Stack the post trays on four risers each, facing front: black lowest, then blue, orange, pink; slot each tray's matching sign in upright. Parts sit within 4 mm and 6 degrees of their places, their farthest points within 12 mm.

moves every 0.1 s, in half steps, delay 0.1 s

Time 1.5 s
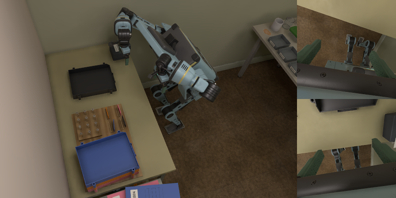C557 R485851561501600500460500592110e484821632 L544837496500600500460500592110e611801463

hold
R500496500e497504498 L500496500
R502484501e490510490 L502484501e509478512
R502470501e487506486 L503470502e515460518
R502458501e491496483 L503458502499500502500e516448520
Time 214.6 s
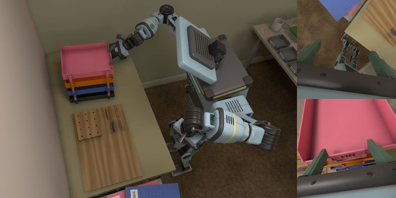C557 R464830544422561483478499598091e553795613 L557767367500600500432500573110e632731362

R534498479
R537516453500502500500
R537538429e458512479
R533552417500502500500
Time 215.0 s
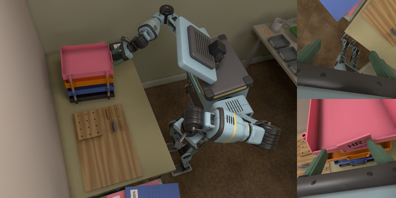C557 R471831538422561484479500598091e553795613 L557767367500600500432500573110e632731363

R531554412
R529560412500502500500
R527560412500502500500
R525560412500502500500e433548425
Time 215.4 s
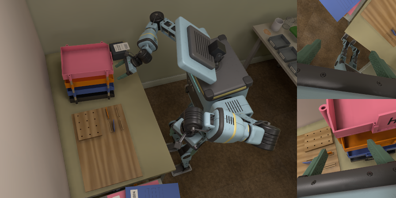C557 R478844519422560485480500598091e539802603 L557767367500600500432500573110e632731362

R525560412500502500500e439548419
R525560414500502500500e447552415
R525560414500502500500e457556411
R525560414500502500500e465558407
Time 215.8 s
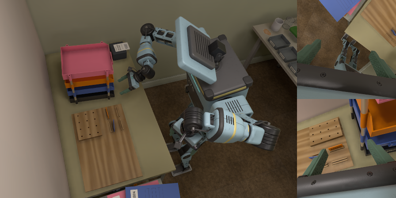C557 R483857500422560486482500598091e526813586 L557767367500600500432500573110e632731363

R525560412500502500500e473556404
R523562414500502500500e483554404
R519560412500502500500e491550404
R517562414e499548406
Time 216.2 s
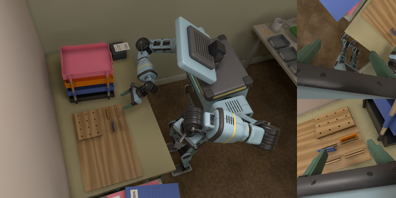C557 R488870481421560487484500599091e520825565 L557767367500600500432500573110e632731363

R509564414500502500500e505544408
R497560416e509536412
R479554428e509526426
R461546445498500500500e507516444
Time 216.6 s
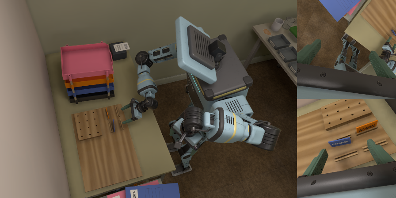C557 R488884462421560489485499599091e520835545 L557767367500600500432500573110e632731363

R455532467e503504466
R460516485
R476506496
hold
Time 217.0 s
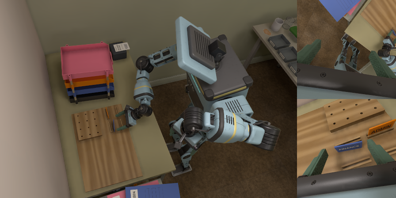C557 R480890456421560489486500599091e521836536 L557767367500600500432500573110e632731363

R498500500
hold
R498502502
R492508502
R484516502502502500500
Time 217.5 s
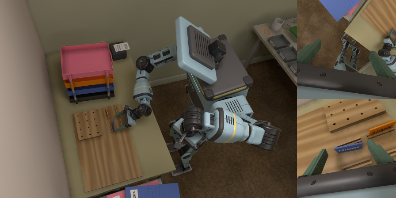C557 R479890456421560488485500599091e521836536 L557767367500600500432500573110e632731362

R478522498
R474522496
R476518496
R480514498
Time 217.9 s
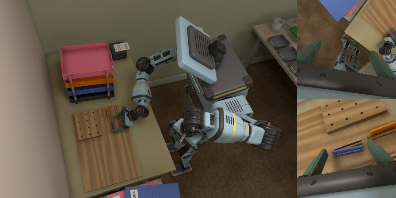C557 R475894456421560490486499599091e522838534 L557767367500600500432500573110e632731362

R490508498
R496502500
hold
R500500500500500500460
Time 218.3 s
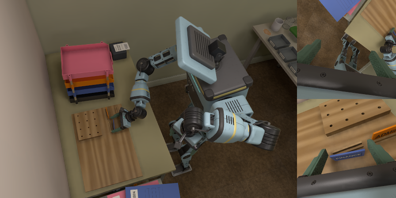C557 R472896456421560489486499599091e523838533 L557767367500600500432500573110e632731362

R500500500500500500460
R500500500500500500460
R500500500500500500460
R500500500500500500490
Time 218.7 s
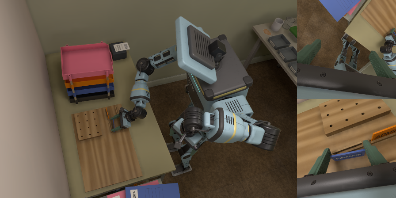C557 R472896456421560489486499599074e522838533 L557767367500600500432500573110e632731362

R500500500500500500490
R500500500500500500490
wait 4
R504486500
R512472502e488486510
R540470509e490490520
R570478519500498500500e500502528
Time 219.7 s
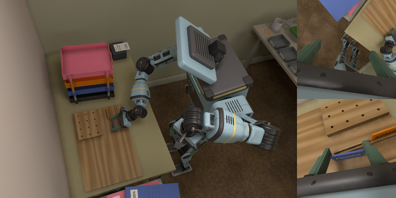C557 R473893456421560489486500599074e521837534 L557767367500600500432500573110e632731362

R578484531500498500500e505508538
R569488545e505506546
R547488571500498500500e503498570
R521478594500498500500e501482596
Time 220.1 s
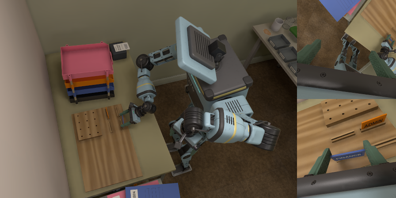C557 R489889462421561488485500599074e522838542 L557767367500600500432500573110e632731362

R502476608e504470608
R490474610500498500500e510462610
R482472608e516456612
R480474606500498500500e526452610
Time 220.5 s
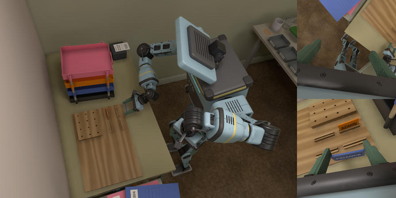C557 R490884484422561487483500599074e523832564 L557767367500600500432500573110e632731362

R478474606500498500500e534446605
R474472608500498500500e542442603
R474474606500498500500e551442597
R474472604500498500500e557442589
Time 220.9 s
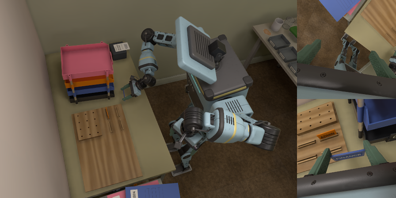C557 R486878507422561485481500598074e530820588 L557767367500600500432500573110e632731362

R472470604500498500500e563440581
R470476604
R460470601500498500500
R451476593
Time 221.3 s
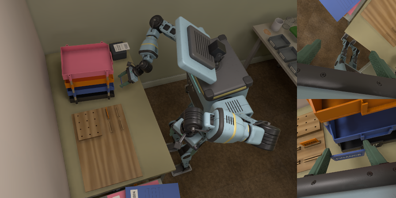C557 R480872530422561484480500598074e543808605 L557767367500600500432500573110e632731362

R443480567500498500500
R441486537
R450494511
R464498497
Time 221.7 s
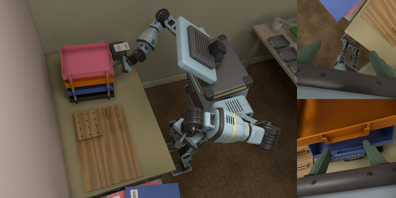C557 R468867544423561483478500598074e550802611 L557767367500600500432500573110e632731362

R480500494
hold
hold
hold
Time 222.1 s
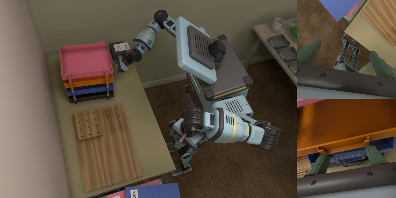C557 R463867544422561483478500598074e548803609 L557767367500600500432500573110e632731362

R498504500
R494506500502500500500
R494510500
R498514500
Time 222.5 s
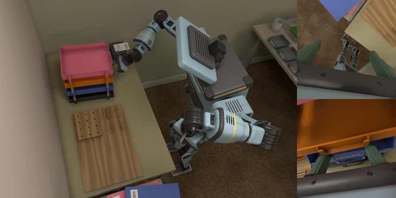C557 R463868544422561483478499598074e547803609 L557767367500600500432500573110e632731363

R500514500
R500512500
R500508500
hold
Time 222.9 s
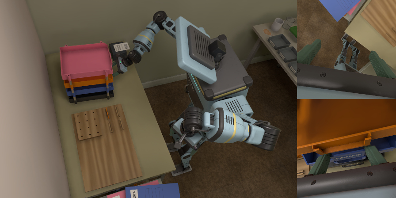C557 R462870544422561483478499598074e547804608 L557767367500600500432500573110e632731363

hold
hold
R500510500
R500518500
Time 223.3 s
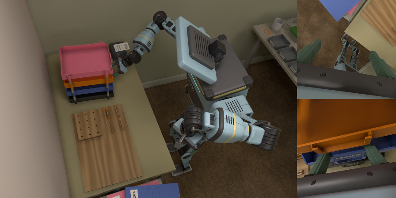C557 R462871544422561484478499598074e546805608 L557767367500600500432500573110e632731363

R500518500
R500512500
hold
hold
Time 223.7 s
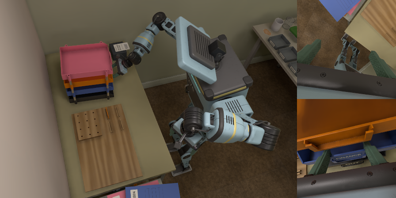C557 R462874544422561484478499598074e546806608 L557767367500600500432500573110e632731363

hold
hold
hold
hold
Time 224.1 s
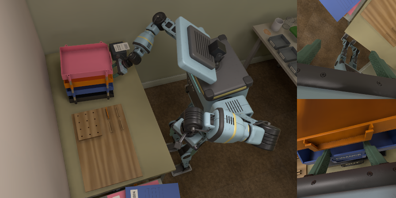C557 R462874544422561483478499598074e546806608 L557767367500600500432500573110e632731362

R500502500500500500517
hold
hold
hold
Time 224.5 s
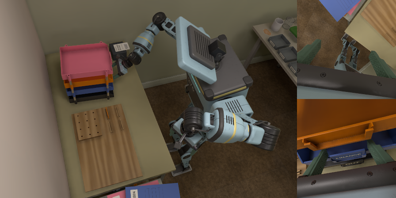C557 R463875544422561483478499598091e546806608 L557767367500600500432500573110e632731362

R502498500
R514490502
R528480502
R540472483
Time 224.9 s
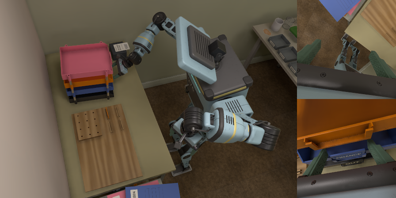C557 R464874544422561483478499598091e547806608 L557767367500600500432500573110e632731362

R543472459500498500500e498490500
R539478427500496500500
R533486403500496500500
R526494394500496500500
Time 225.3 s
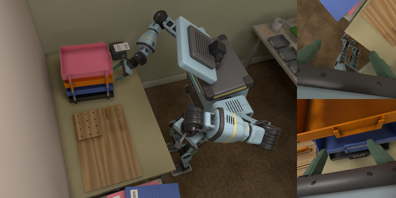C557 R472868536422561482477499597091e546804608 L557767367500600500432500573110e632730363

R520498392e433532437
R516502390500496500500
R512506390500496500500
R506514392500496500500
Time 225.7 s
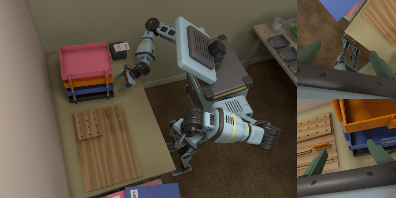C557 R477868512423561480474499597091e533811595 L557767367500600500432500573110e632731362

R500526396500496500500e451536409
R487538408498496500500e461532415
R475552422498496500500e475534424
R465568447e487538440
